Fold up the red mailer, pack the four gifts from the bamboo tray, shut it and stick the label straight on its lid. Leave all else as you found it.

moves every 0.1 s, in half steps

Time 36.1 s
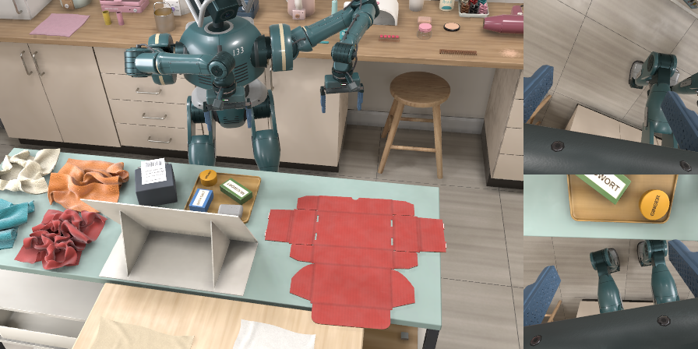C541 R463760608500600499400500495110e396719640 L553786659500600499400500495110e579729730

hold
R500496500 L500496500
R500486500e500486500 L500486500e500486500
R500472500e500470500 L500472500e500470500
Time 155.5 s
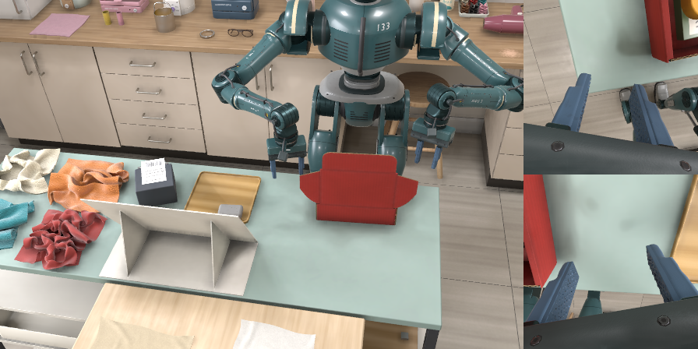C541 R502787579500600500402500483070e460745641 L608783580488598483417500556041e679751619

R391502474500406500500
R392500472500404500500
R393498470500404500500
R393500470500402500500
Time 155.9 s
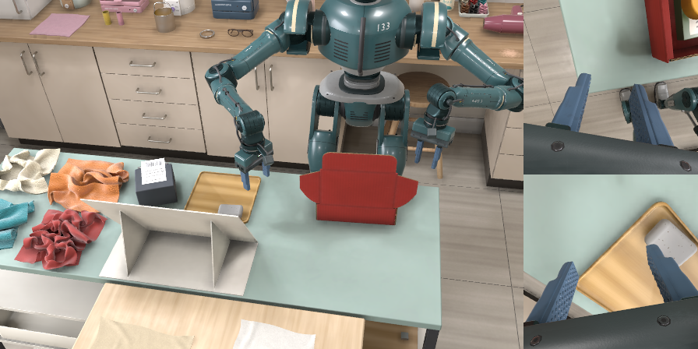C541 R479787573501600501434501425070e456740645 L608783580488598483417500556041e679751619

R396506470498406499500
R417532469497426501500
R443556470499448502500
R473546480501472503500
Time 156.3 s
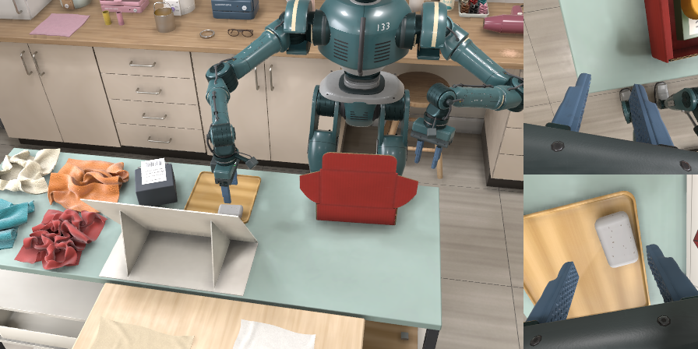C541 R461793567501600500483501401070e458740642 L607782580488598483417500556041e679751619

hold
R501502498
hold
hold
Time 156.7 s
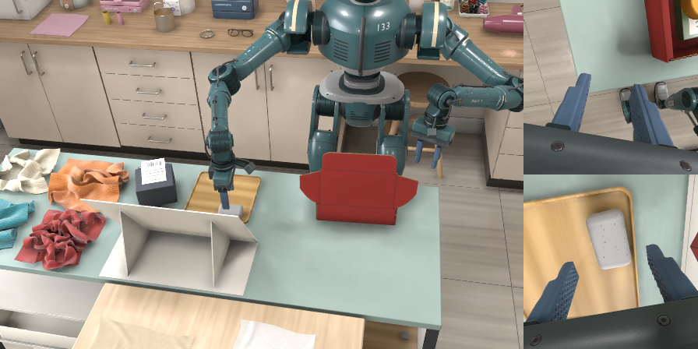C541 R460796566500600500487500401070e459740641 L608782580488598483417500556041e679751619

hold
hold
R503500499
hold
hold
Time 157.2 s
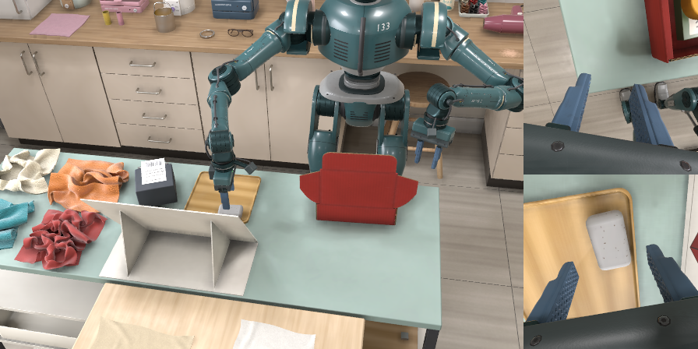C541 R460796566500600500487500401070e459740641 L607783580488598483417500556041e679751619

hold
R502534504
R503562507e502520504
R501562506
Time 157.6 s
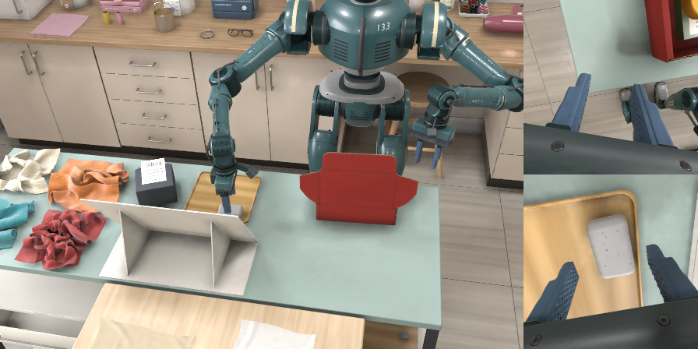C541 R461800566500600500487500401070e460743641 L608782580488598483417500556041e679751619

R500540500
R500530500
R500526500
R500516500
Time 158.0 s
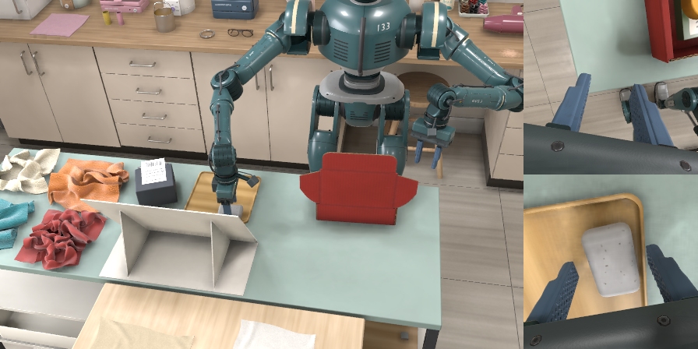C541 R461810567500600500487500401070e461746641 L608782580488598483417500556041e679751619

hold
hold
R500500500498500499460
R500500500500500500460
R500500500500500500460
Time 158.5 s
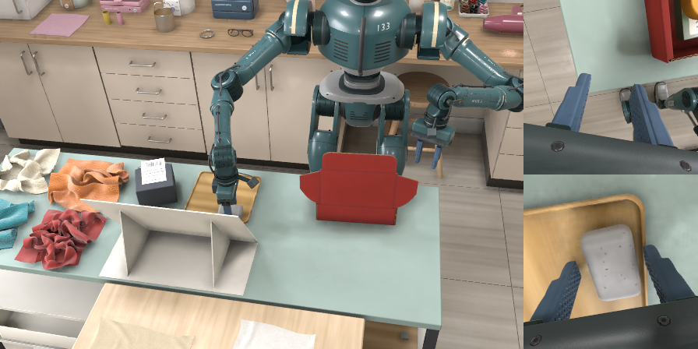C541 R461810567500600500487500401061e461746641 L607782580488598483417500556041e679751619

R500498500500500500460
R500500500500500500460
R500500500500500500490
R500500500500500500490
R500500500500500500490
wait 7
R499500502
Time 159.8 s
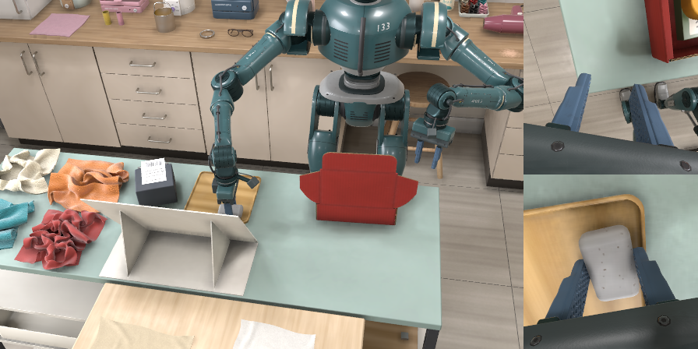C541 R461810567500600500487500401045e461746641 L608783580488598483417500556041e679751619

hold
hold
hold
R498452499
R500404500500502500500
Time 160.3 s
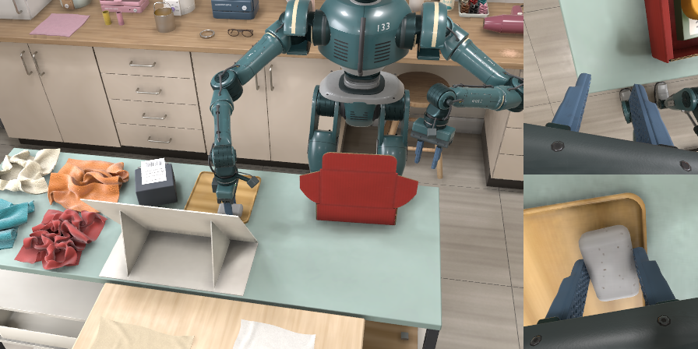C541 R460807567500600500487500401045e460745642 L607783580488598483417500556041e679751619

R508384505500508500500
R523404513500518500500
R552444520500546500500e485482512
R583480526501572498500e492498509
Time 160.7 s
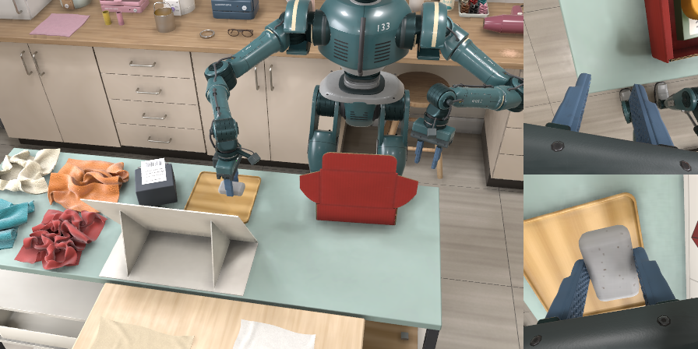C541 R464788568500600499477499403045e456738644 L607783580488598483417500556041e679751619

R598498529503586499500
R601500528500590500500
R602500527500590500500
R601502528501588498500
